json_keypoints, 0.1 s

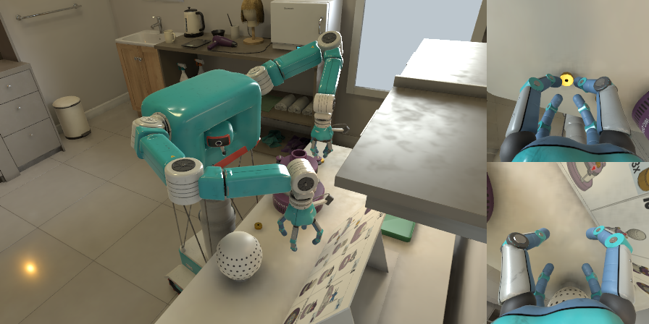R 560 -161 62, 0 0 -100, 29 -96 0, 74, tips 0 -43 123, 44 0 123, 0 44 123, -44 0 123. L 359 279 47, 1 0 -100, 97 -23 1, 29, tips 0 21 123, 21 0 123, 0 -21 123, -21 0 123. Base. Camera 945 -754 783, -59 59 -55, 74 67 -6
{"right": {"points": [559.8, -161.9, 182.2, 545.9, -116.7, 62.4, 573.5, -206.1, 62.0], "thumb": [0.0, -43.4, 123.1], "index": [43.6, 0.0, 123.2], "middle": [0.0, 43.5, 123.3], "ring": [-43.5, 0.0, 123.4]}, "left": {"points": [357.6, 279.5, 166.7, 382.2, 273.7, 46.9, 334.9, 284.7, 46.5], "thumb": [0.0, 20.8, 122.7], "index": [20.8, 0.0, 122.8], "middle": [0.0, -21.1, 123.1], "ring": [-21.0, 0.0, 122.8]}, "base": [0.0, 0.0, 0.000]}

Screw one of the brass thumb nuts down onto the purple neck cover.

{"right": {"points": [559.8, -161.9, 182.1, 545.9, -116.7, 62.3, 573.5, -206.2, 61.9], "thumb": [0.0, -43.6, 123.1], "index": [44.1, 0.0, 123.2], "middle": [0.0, 43.3, 123.3], "ring": [-43.9, 0.0, 123.4]}, "left": {"points": [357.9, 280.8, 159.3, 384.5, 274.6, 39.5, 333.3, 286.5, 39.1], "thumb": [0.0, 23.8, 122.7], "index": [23.8, 0.0, 122.8], "middle": [0.0, -24.1, 123.1], "ring": [-24.0, 0.0, 122.8]}}
